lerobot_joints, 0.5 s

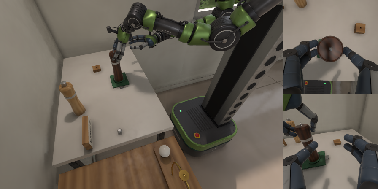R joints 16 -21 104 91 -47 -2, 542 -249 172, 99 -15 -9, -15 -99 0, 59, tips 0 -38 145, 12 37 146, -12 37 147. L joints -33 29 75 23 -61 107, 659 -161 177, 50 -2 -86, -3 -100 0, 54, tips 0 36 145, 12 -36 147, -12 -35 147. Torso joints 669. Base. Camera 724 511 564, -20 -66 -73, -95 32 -3
{"right_j1.pos": 15.8, "right_j2.pos": -20.7, "right_j3.pos": 104.5, "right_j4.pos": 90.5, "right_j5.pos": -47.4, "right_j6.pos": -1.8, "right_grip.pos": 47, "right_thumb_x.pos": 0.0, "right_thumb_y.pos": -38.3, "right_thumb_z.pos": 145.4, "right_index_x.pos": 11.5, "right_index_y.pos": 37.4, "right_index_z.pos": 146.4, "right_middle_x.pos": -11.5, "right_middle_y.pos": 37.5, "right_middle_z.pos": 146.7, "left_j1.pos": -33.3, "left_j2.pos": 29.5, "left_j3.pos": 74.8, "left_j4.pos": 23.4, "left_j5.pos": -61.1, "left_j6.pos": 107.0, "left_grip.pos": 43, "left_thumb_x.pos": 0.0, "left_thumb_y.pos": 35.6, "left_thumb_z.pos": 145.3, "left_index_x.pos": 11.5, "left_index_y.pos": -36.0, "left_index_z.pos": 146.9, "left_middle_x.pos": -11.5, "left_middle_y.pos": -34.9, "left_middle_z.pos": 146.7, "t1.pos": 668.8, "forward.pos": 0.0, "left.pos": 0.0, "turn_left.pos": 0.0}

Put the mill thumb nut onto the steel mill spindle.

{"right_j1.pos": 13.7, "right_j2.pos": -22.2, "right_j3.pos": 105.5, "right_j4.pos": 91.2, "right_j5.pos": -45.3, "right_j6.pos": -2.5, "right_grip.pos": 47, "right_thumb_x.pos": 0.0, "right_thumb_y.pos": -38.6, "right_thumb_z.pos": 145.4, "right_index_x.pos": 11.5, "right_index_y.pos": 37.8, "right_index_z.pos": 146.4, "right_middle_x.pos": -11.5, "right_middle_y.pos": 38.0, "right_middle_z.pos": 146.7, "left_j1.pos": -33.6, "left_j2.pos": 28.7, "left_j3.pos": 77.9, "left_j4.pos": 22.6, "left_j5.pos": -63.1, "left_j6.pos": 108.5, "left_grip.pos": 47, "left_thumb_x.pos": 0.0, "left_thumb_y.pos": 39.1, "left_thumb_z.pos": 145.3, "left_index_x.pos": 11.5, "left_index_y.pos": -37.6, "left_index_z.pos": 146.9, "left_middle_x.pos": -11.5, "left_middle_y.pos": -37.6, "left_middle_z.pos": 146.7, "t1.pos": 668.8, "forward.pos": 0.0, "left.pos": 0.0, "turn_left.pos": 0.0}
